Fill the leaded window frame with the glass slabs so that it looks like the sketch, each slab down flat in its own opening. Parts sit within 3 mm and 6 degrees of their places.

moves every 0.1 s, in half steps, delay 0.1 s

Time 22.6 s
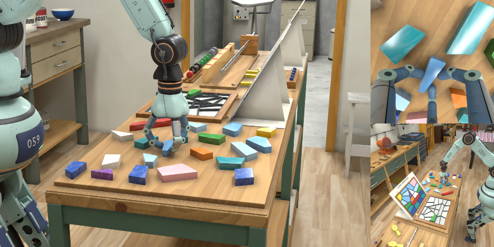C517 R491621594501600500598499480028t500475633i515509634m479512633e438492613

Ri495496499
Ri495496499
Ri494496499
hold
Ri494495498
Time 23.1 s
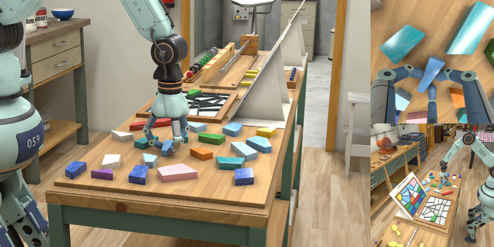C517 R491621594501600500598499480026t500474633i510508635m479512633e438492613

Ri494495498
Ri494495498
Rt500505498i496496496m504498498
Rt500509496i492493491m509495495
Rt500513494i488490487m513492492
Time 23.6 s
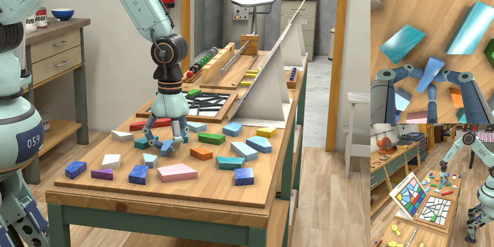C517 R491621594501600500598499480021t500474633i506508634m482510631e438492613

Rt500513494i488489487m511493493
Rt500513494i489487488
Ri492487491m505496497
hold
hold
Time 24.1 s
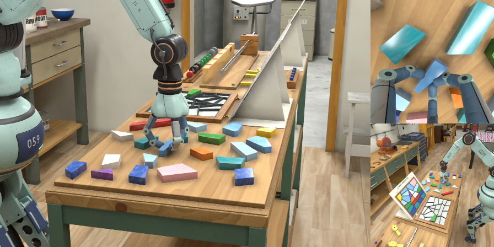C517 R491621594501600499598499480015t500476633i502509631m488508629e438492613

R503476505
R507452515500496500500
R514446540500476500500
R521450567500456500500i494486491m506495496
R530464588500442500500
